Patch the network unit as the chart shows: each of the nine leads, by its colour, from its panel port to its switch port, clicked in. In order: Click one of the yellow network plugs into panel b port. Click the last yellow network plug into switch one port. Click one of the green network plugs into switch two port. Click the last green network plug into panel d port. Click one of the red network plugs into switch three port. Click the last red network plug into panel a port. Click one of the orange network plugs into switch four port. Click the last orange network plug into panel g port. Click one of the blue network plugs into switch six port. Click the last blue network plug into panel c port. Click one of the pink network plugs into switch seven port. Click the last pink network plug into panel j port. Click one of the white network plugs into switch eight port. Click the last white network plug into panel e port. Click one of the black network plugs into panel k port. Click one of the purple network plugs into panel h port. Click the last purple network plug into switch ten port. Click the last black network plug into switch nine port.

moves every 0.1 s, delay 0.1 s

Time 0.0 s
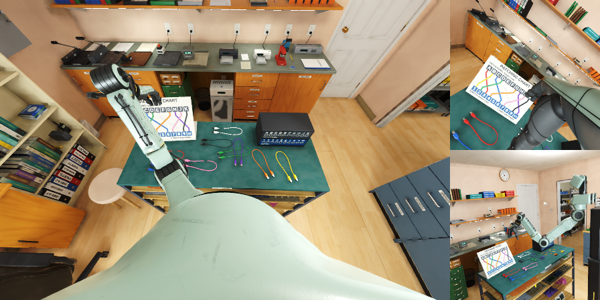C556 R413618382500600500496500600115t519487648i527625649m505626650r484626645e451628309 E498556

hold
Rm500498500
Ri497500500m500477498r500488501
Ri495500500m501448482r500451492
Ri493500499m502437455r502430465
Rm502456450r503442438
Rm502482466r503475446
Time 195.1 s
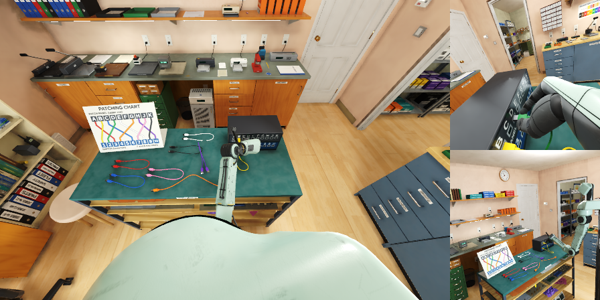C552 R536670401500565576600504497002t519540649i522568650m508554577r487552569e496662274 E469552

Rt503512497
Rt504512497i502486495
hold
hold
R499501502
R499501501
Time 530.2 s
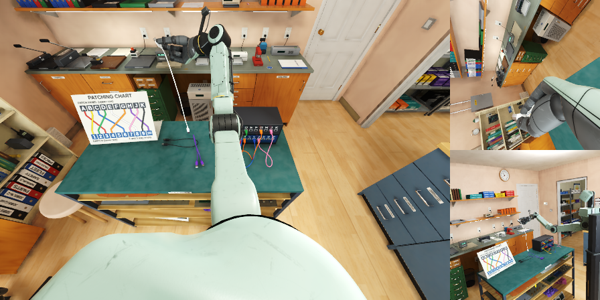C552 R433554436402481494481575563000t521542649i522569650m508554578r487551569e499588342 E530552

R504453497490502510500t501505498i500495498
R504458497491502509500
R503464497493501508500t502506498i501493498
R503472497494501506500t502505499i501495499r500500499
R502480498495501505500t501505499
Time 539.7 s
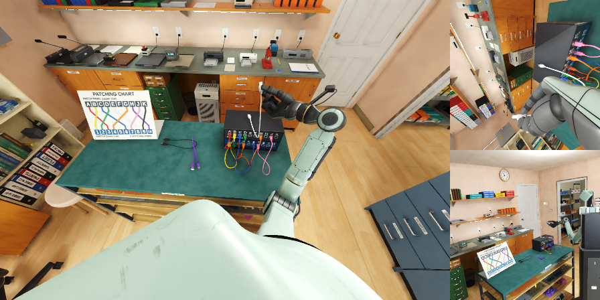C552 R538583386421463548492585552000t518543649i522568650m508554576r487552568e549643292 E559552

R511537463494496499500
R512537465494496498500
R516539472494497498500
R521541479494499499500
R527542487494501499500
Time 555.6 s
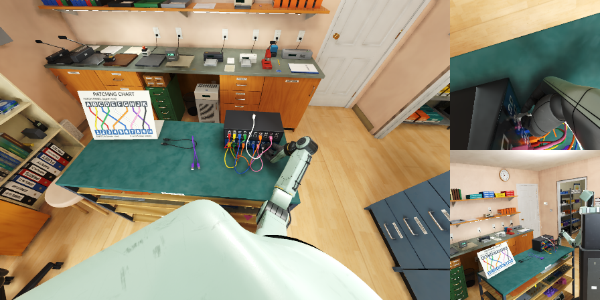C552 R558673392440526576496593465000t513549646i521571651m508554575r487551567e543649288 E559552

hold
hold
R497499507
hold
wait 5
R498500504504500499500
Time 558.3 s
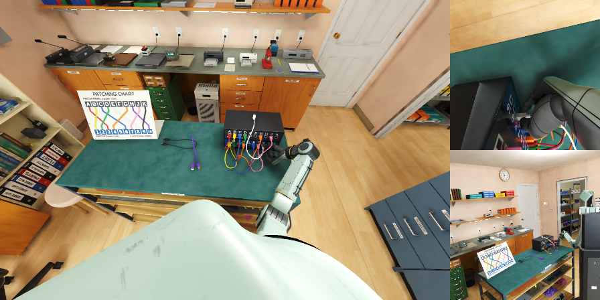C552 R558673390437518576498597475001t515544647i521574650m508554576r487552568e543651284 E559552

Ri500501500m500499505r500497508
Rt502498501i500499500m500499508r500499506
Rm500500506r500500504
R502499497m500500506
R505498493t502499500
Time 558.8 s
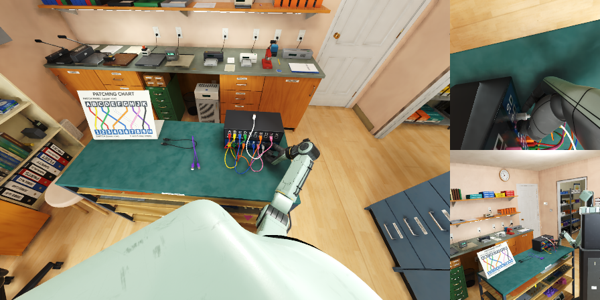C552 R559673390437518576498597475008t518537648i521577650m508552586r487548578e543651284 E559552

R509497488t501500500m500500502r500500501
R513497484
R515496483
R515496483
R513496485
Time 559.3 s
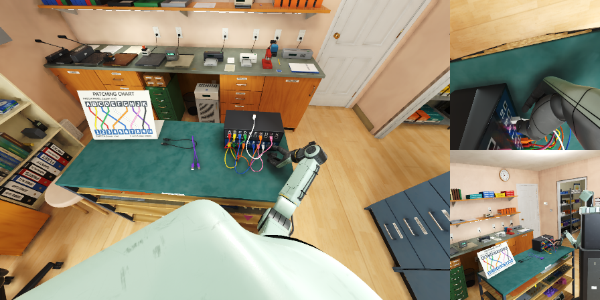C552 R564671384437518576498597475008t520537648i521577650m508552589r487549580e544652281 E559552

R510497488
R506498492
hold
hold
hold
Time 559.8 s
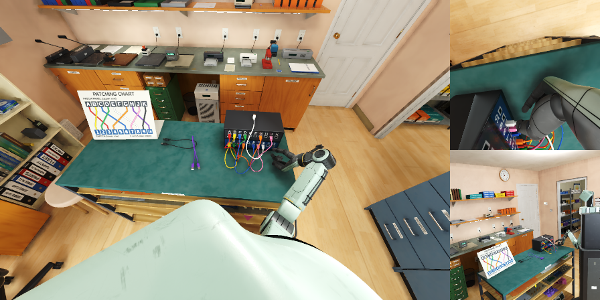C552 R569670378437518576498597475008t520537648i521577650m508552589r487549580e546652278 E559552

hold
R502498492
R505496483
R507495475
R507493471500500499500
R506488475499500495500
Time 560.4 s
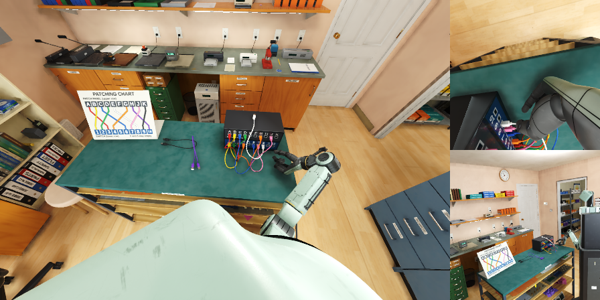C552 R571668371437518576498597475008t520537648i521577650m508552589r487549580e546654275 E559552

R503483486499499490500
R499481504499498486500
R496480520499498483500
R495479527499498482500
R494479527499497483500
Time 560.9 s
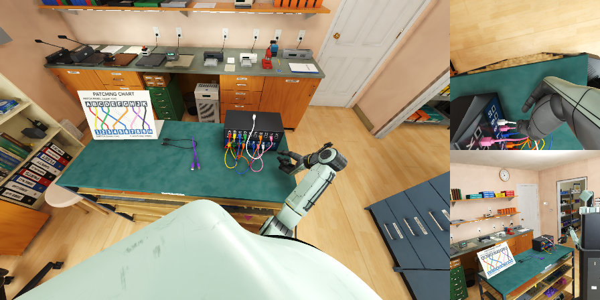C552 R572660368442532575518595474008t520537648i521577650m508552589r487549580e545654276 E559552

R494480523500497483500
R494480520500496483500
R493481515500496483500
R493482511501497483500
R493482508501498483500
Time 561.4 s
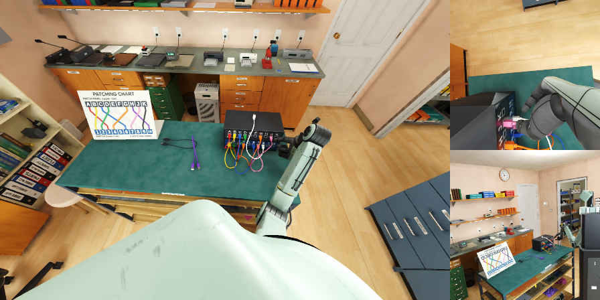C552 R569650380450551570550583475008t520537648i521577650m508552589r487549580e542649287 E559552

R493482506501498482500
R491482505500497482500
R490482505500497483500
R488482506499497483500
R485482508498497483500
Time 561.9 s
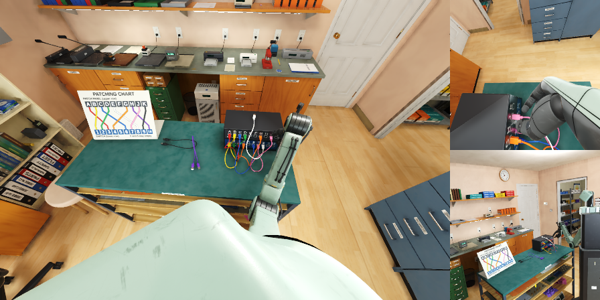C552 R565641383466564569576562480008t520537648i521577650m508552589r487549580e534648292 E559552

R480482512497497483500
R475482515496498483500
R470483519495498484500
R466485522495497484500
R467488523496496484500
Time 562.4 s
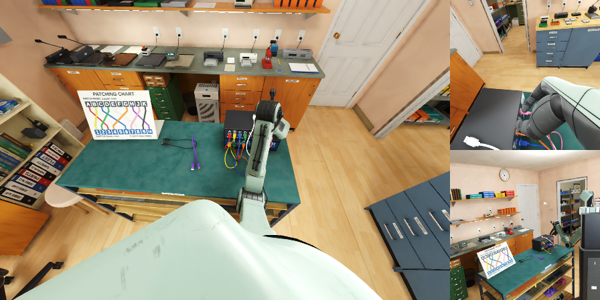C552 R554631390486577562593533481008t520537648i521577650m508552589r487549580e522645302 E559552

R470492523498497484500
R478496521501497486500
R485499517502497489500
R492501512502497492500
R495501508503498494500
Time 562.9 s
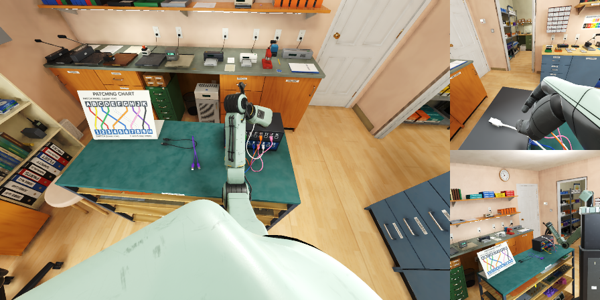C552 R541627401504581559599505486008t520537648i521576650m508552589r487549580e509642306 E559552

R498501504502499497500
hold
hold
hold
hold
hold
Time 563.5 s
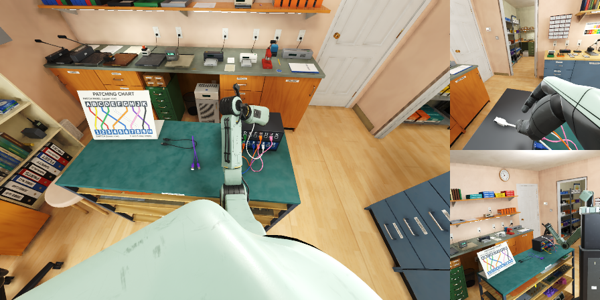C552 R540628404507579561599500488008t520537648i521576650m508552589r487549580e507643305 E559552

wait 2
R501503507t500496500i500503500
R501507515500501500500
R502511523500502500500
R502514527500502499500
R502517527500502499500
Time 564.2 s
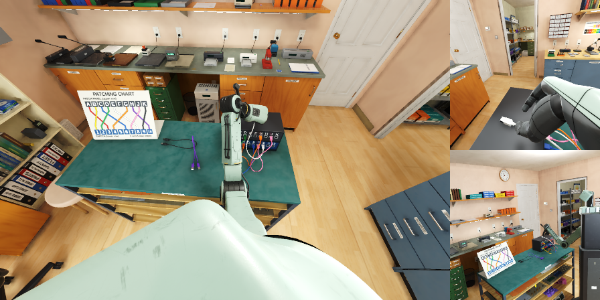C552 R541631412508579561599500486013t520533648i521579650m508552589r487549580e508640308 E559552

R502518523501502500500
R502516515
R501514508
R501509504500500500500
hold
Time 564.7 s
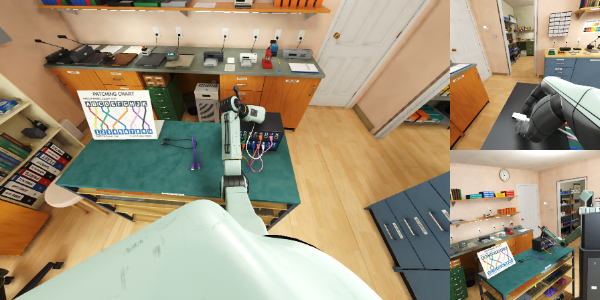C552 R541640421510579561599500484014t520533648i521579650m508552589r487549580e508637311 E559552

hold
hold
R500501500t500503500i500498500
Rt500505500i500497500
hold
Rt499505500i500497500
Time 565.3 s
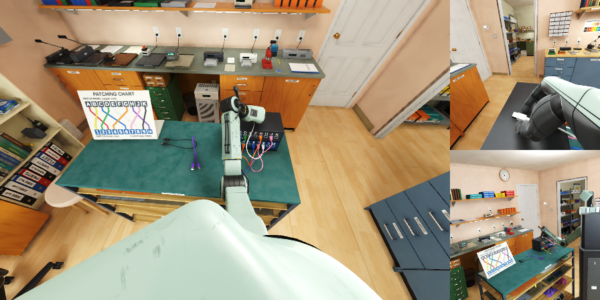C552 R542640421510579561599500484011t520535649i521577650m508552589r487549580e508637311 E559552

Rt499505500i500497500
Rt499505500i500497501
Rt499506499i500497500
Rt499507499i501495500
Ri501494500
